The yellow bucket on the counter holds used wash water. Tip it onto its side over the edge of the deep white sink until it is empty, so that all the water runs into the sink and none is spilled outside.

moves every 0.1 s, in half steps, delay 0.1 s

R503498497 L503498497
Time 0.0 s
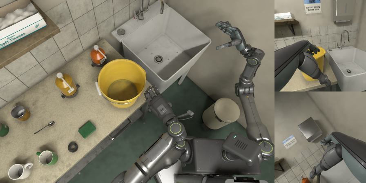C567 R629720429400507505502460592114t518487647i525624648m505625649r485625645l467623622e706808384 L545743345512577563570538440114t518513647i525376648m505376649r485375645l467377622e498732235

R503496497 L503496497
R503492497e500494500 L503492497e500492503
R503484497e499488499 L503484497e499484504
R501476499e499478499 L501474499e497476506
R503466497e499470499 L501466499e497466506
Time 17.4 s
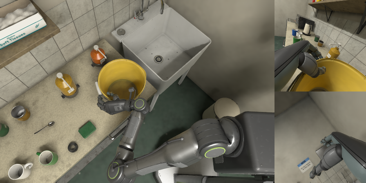C567 R629591429400507505502461592114t518487647i525624648m505625649r485625645l467623622e707679384 L467763352451556567584509554030t518470648i525422649m505423649r485422645l468424630e495738250

Lt500496500i500505500m500505500r500505500l500505500
Lt500496500i500505500m500505500r500505500l500505500
Lt499495500i500501500m500505500r500505500l500505500
Lt499495500m500505500r500505500l500505500
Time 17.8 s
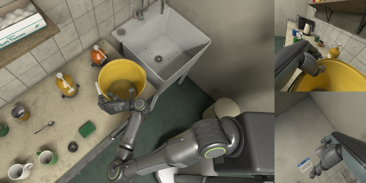C567 R629591429400507505502460592114t518487647i525624648m505625649r485625645l467623622e707679384 L467763352451556567584509554019t518464648i525424650m505430649r485429645l468431630e495738250

Lt500495500m500505500r500505500l500505500
L501498499t500501500m500505500r500505500
Lm500505500r500505500
Lt500493498i500505498m500501499r500501500l500497500
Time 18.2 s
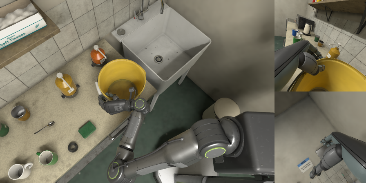C567 R629591429400507505502461592114t518487647i525624648m505625649r485625645l467623622e707679384 L467763352451556567584509554016t518463648i525423650m505435649r485435645l468436630e495738250

Lt502479494i500512497m500503498
Lt502477493i500513496m500503497
hold
Li499516495m500503499r500501500l500501500
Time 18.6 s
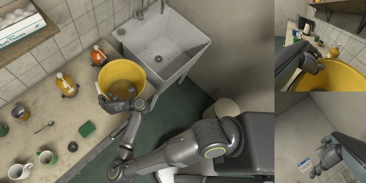C567 R629592429400507505502461592114t518487647i525624648m505625649r485625645l467623622e707679384 L467763353451556567584509554010t518459648i525423650m505439647r485435645l468432630e495738250

Lt501480493m500502500
hold
hold
L508490503497500503500
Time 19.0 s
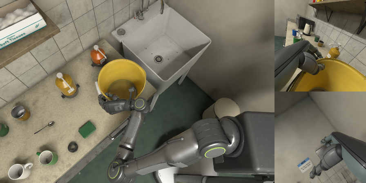C567 R629591429400507505502461592114t518487647i525624648m505625649r485625645l467623622e707679384 L467763353451555567584509554010t518459648i525423650m505439648r485436645l468433630e495738250

L515480507494500506500
L527466519490500510500t501479493m500502499
L538452530486502517500t502481493i500511497m500505497r500501500l500501500
L552440544481502521500
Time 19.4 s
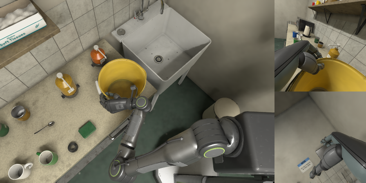C567 R628591429400507505502460592114t518487647i525624648m505625649r485625645l467623622e706679384 L469760354449556565583513554005t518456647i525428648m504436649r485436645l468434630e496741252

L563430553477502525500t502480493i499512497m501507497
L577426565473500529500t502479492i499513496r500504498
L585428573471500534500t502478491i499514495m501508496l499501500
L592432580468500536500t502477491i499515495m501510496l499502500
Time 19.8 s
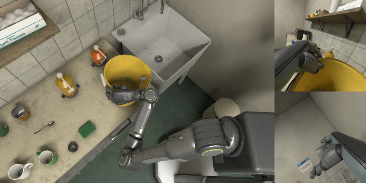C567 R629591429400507505502461592114t518487647i525624648m505625649r485625645l467623622e707679384 L478750363441557558580532551005t519455647i525428649m504436650r485437645l468434630e506752265

L598438586467500538500t502476490m501510495
L601448589467500538500
L604456592468500536500t502473489i499517494m501510495
L599464593468500534500
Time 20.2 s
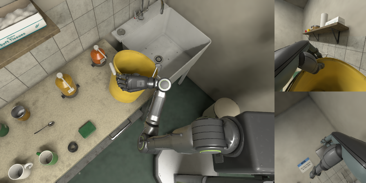C567 R629592429400507505502461592114t518487647i525624648m505625649r485625645l467623622e706679384 L494740378429553546570558542004t519454647i525428649m504437650r485437644l467436630e536768289

L594470596471500531500t502472488i499518493m501511495
L584478600474500528500t502471487i498519493
L575486603477498525500t502470486i498519492r501504499
L571494604479498524500t503468485i498520492
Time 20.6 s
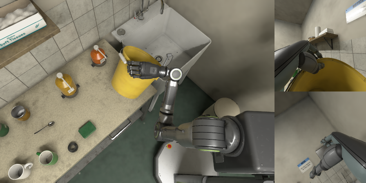C567 R629592429400507505502461592114t518487647i525624648m505625649r485625645l467623622e706679384 L507736393420547537559574532003t518455647i525429649m504439649r485437645l467436630e556770305

L570502603480498522500
L567506591481500521500t503466484r501505498
L564510577480500520500
L557512561483502517500
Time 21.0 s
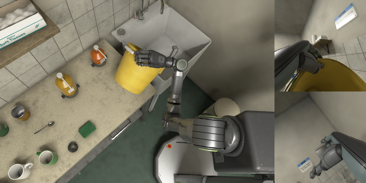C567 R629592429400507505502461592114t518487647i525624648m505625649r485625645l467623622e706679384 L515737407414542531549583524003t518455647i525430649m504440649r485436645l467436630e564768315

L552512550484502515500
L546510542487502515500
L542510537489502514500
L539508532490502513500
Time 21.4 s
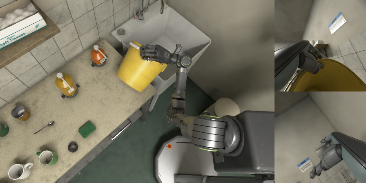C567 R629591429400507505502461592114t518487647i525624648m505625649r485625645l467623622e706679384 L524740416410536526540590515003t517456648i524430649m504440649r485436645l467436630e572766322

L538508530491502511500t505464483m502506496r501505498
L535508527490500510500
L532508527490500510500
L529508524491500508500i499520492r500503499
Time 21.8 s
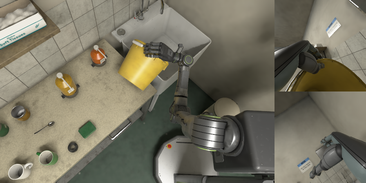C567 R629592429400507505502461592114t518487647i525624648m505625649r485625645l467623622e706679384 L528742420409532525535593510003t518456648i525430649m505440648r485437644l467436630e575765324

L529508524491502508500
L531510523491502508500
L531512523491502508500
L531512523490500510500
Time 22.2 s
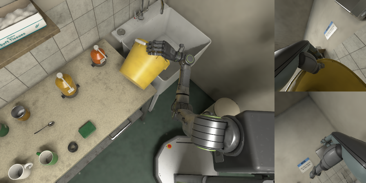C567 R629592429400507505502461592114t518487647i525624648m505625649r485625645l467623622e706679384 L532744425407528523530595505003t518456648i525430649m505440648r485437644l467436630e577763327

L529512524490500510500
L528512523490500510500
L528514523491500508500
L529516522490502510500i499520491m500506497
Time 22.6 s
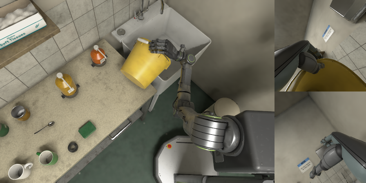C567 R629592429400507505502461592114t518487647i525624648m505625649r485625645l467623622e706679384 L537747430405524522524597499003t518456648i525430649m505439648r485437644l467436630e580761331

L529516522490502510500
L529512522489502508500
L527512522489500508500
L527510524489500508500t503467483i498523490m501508496r501505498
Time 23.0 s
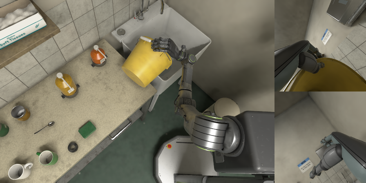C567 R629591429400507505502460592114t518487647i525624648m505625649r485625645l467623622e706679384 L541748433404520521519598494002t519453647i526428650m505438649r485436645l467436630e581760334

L525510526489500508500
L525512526487500510500
L528512526487500510500
L529514524486500511500t502468484
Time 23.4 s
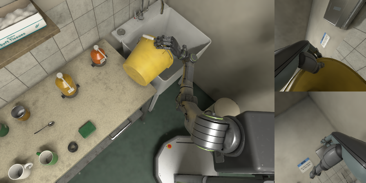C567 R629592429400507505502461592114t518487647i525624648m505625649r485625645l467623622e706679384 L545749438403514520511599487002t519453647i525427650m505438649r485435645l467436630e583756339

L531516529486500511500
L531518529484500513500
L532518530484500513500
L531520529484500513500
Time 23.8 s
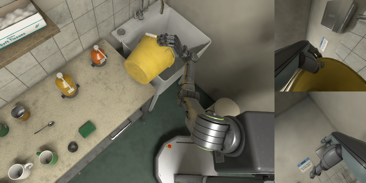C567 R630591429400507505502460592114t518487647i525624648m505625649r485625645l467623622e706679384 L551751443402507519503598480002t519453647i525427650m505438649r485435645l467436630e585752344

L531522529483500511500
L528522526484500510500
L525522523486500508500
L521520519489500508500
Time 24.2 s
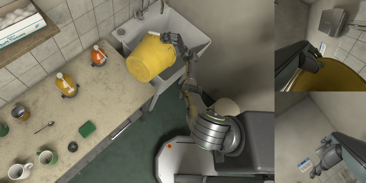C567 R630591429400507505502460592114t518487647i525624648m505625649r485625645l467623622e706679384 L555753448402502518497596472002t519453647i525427650m505438649r485435645l467436630e587748350

L515518513490500507500t501469485i498525490
hold
L501508499
hold
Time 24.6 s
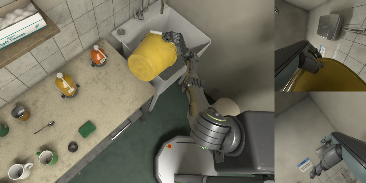C567 R630592429400507505502461592114t518487647i525624648m505625649r485625645l467623622e706679384 L558755451402498519492594468002t519453647i524427650m505438649r485435645l467436630e590741357

hold
hold
hold
hold
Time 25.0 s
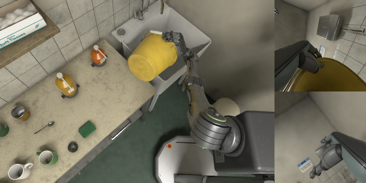C567 R630591429400507505502460592114t518487647i525624648m505625649r485625645l467623622e706679384 L559755451402498519492594467002t519453647i524427650m505438649r485435645l467436630e590740358

hold
hold
L493502490
hold
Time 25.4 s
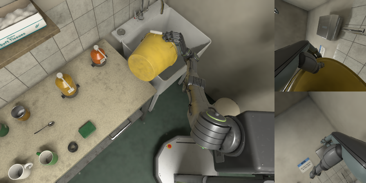C567 R630591429400507505502460592114t518487647i525624648m505625649r485625645l467623622e706679384 L559755451402498519492594467002t519453647i524427650m505438649r485435645l467436630e590740358

hold
Lt500469485i500525489m501508496
hold
hold
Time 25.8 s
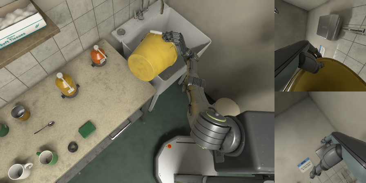C567 R630591429400507505502460592114t518487647i525624648m505625649r485625645l467623622e706679384 L559755451402498519492594468002t519453647i525427650m505438649r485435645l467436630e590740357

hold
hold
hold
hold
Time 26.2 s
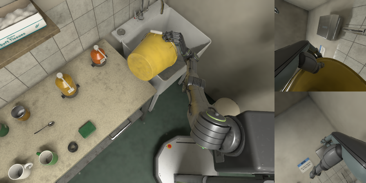C567 R630591429400507505502460592114t518487647i525624648m505625649r485625645l467623622e706679384 L559755451402498519492594468002t519453647i526428650m505438649r485435645l467436630e590740357

hold
hold
hold
hold
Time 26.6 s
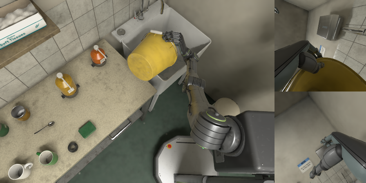C567 R630591429400507505502460592114t518487647i525624648m505625649r485625645l467623622e706679384 L559755451402498519492594468002t519453647i526428650m505438649r485435645l467436630e590740357

hold
hold
Li498526488
hold
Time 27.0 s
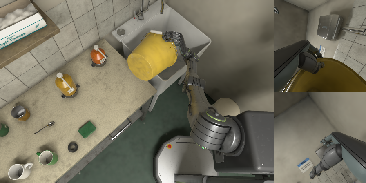C567 R630591429400507505502460592114t518487647i525624648m505625649r485625645l467623622e706679384 L559755451402498519492594468002t519453647i526428650m505438649r485435645l467436630e590740357

hold
hold
hold
hold
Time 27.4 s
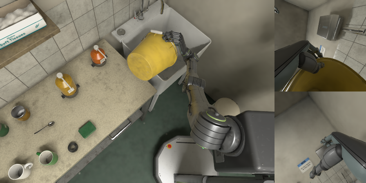C567 R630591429400507505502460592114t518487647i525624648m505625649r485625645l467623622e706679384 L559755451402498519492594468002t519453647i528428650m505439649r485435645l467436630e590740357

hold
hold
Li495526488m500506497r502506498
hold
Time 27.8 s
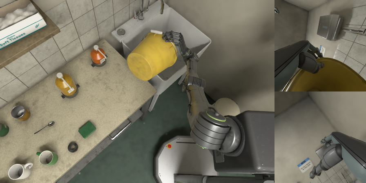C567 R630591429400507505502460592114t518487647i525624648m505625649r485625645l467623622e706679384 L558755451402498519492594468002t519453647i528428650m505439649r485435645l467436630e590740357

hold
Lt502470486i503525490m502508497
hold
hold
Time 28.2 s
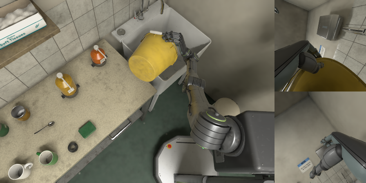C567 R630591429400507505502460592114t518487647i525624648m505625649r485625645l467623622e706679384 L558755451402498519492594468002t518452647i524427650m504438650r486434646l467436630e590740357

Lt500470486i498527488
hold
hold
Lt502470486i504525490m501509495
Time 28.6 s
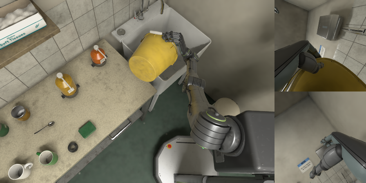C567 R630591429400507505502460592114t518487647i525624648m505625649r485625645l467623622e706679384 L558755451402498519492594468003t517453647i520427649m504437651r486434646l467436630e590740357

hold
hold
Li499527488m501507496r500507497
hold
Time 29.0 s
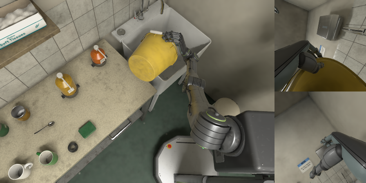C567 R630591429400507505502460592114t518487647i525624648m505625649r485625645l467623622e706679384 L558755451402498519492594468002t518452647i526427650m504439650r486434646l467436630e590740357

hold
L489498486503498494500i497520490m501508496r501509496
L479492476507500490500
L466484463511500486500
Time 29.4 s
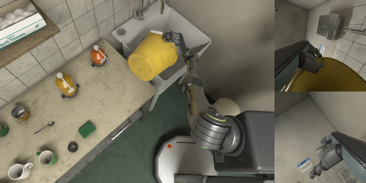C567 R630591429400507505502461592114t518487647i525624648m505625649r485625645l467623622e706679384 L558755450402500518495595469000t518451646i524434647m504438650r485433646l467436630e590742356

L455478451517500480500t501472487i500518493
L443474439523500478500
L432474430529500472500
L423474421531500469500
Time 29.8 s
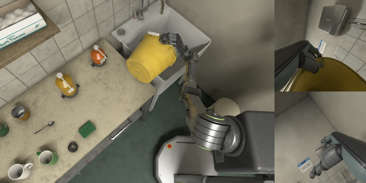C567 R630591429400507505502460592114t518487647i525624648m505625649r485625645l467623622e706679384 L552751444402509519504597478000t519451646i526434648m504438650r485434646l467436630e587750347

L416476414534498466500i497519491
L413466411536498465500
L411452408536498465500
L408442406537498466500
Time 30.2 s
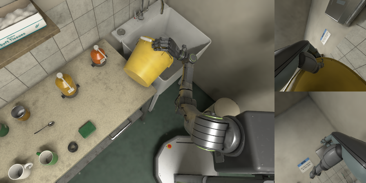C567 R629591429400507505502461592114t518487647i525624648m505625649r485625645l467623622e706679384 L538747430406525522525597498000t518452646i523434647m504438650r485434645l467436630e580761331

L405442400537498466500i501517492
L402454394537498466500
L401466396537498466500
L402478397536498465500
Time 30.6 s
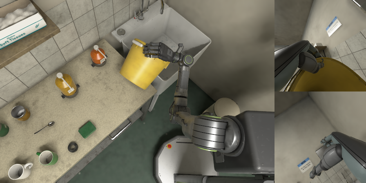C567 R629591429400507505502460592114t518487647i525624648m505625649r485625645l467623622e706679384 L525740417411536527541590514000t518452646i524434647m504438650r485434645l467436630e574765324

L402488400534498466500
L405496403533498468500
L405502403533498468500
L406506404531498469500
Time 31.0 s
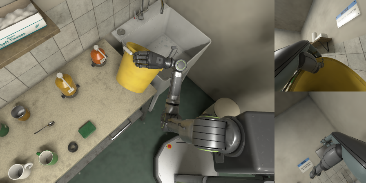C567 R629591429400507505502460592114t518487647i525624648m505625649r485625645l467623622e706679384 L509737401419547536558575532000t518451646i524434647m504438650r485434646l467436630e557769311

L405510403530498468500
L404516401530498468500
R501498496 L401522398531498469500
L399532394531498469500
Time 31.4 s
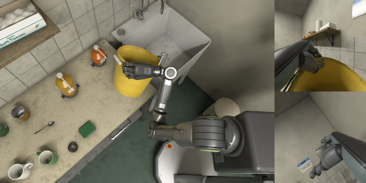C567 R629592429400507505502461592114t518487647i525624648m505625649r485625645l467623622e706679384 L494741386428554545570557543000t518452647i524434647m504439650r485434645l467436630e537767298

L401538393531498469500
L405544397530498468500
L412550404529498469500
L422554414527498471500t499472487i500517493m501509495r502509496
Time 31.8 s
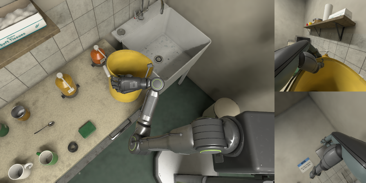C567 R629591429400507505502460592114t518487647i525624648m505625649r485625645l467623622e706679384 L478748371438556555578536551000t518452647i524434647m504438650r485434645l467436630e512757278

L433556426526498472500
L446552439523498475500
L455548449519498479500
L465542459514500483500
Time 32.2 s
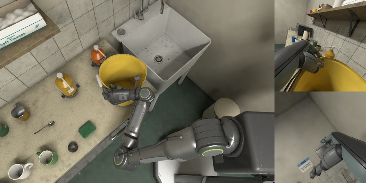C567 R629591429400507505502460592114t518487647i525624648m505625649r485625645l467623622e707679384 L470756362445556562581519555000t519452647i526434648m504439649r486434645l467436630e500748265

L474536467511500486500
L480528477509500489500
L487520484
L493512490503498494500
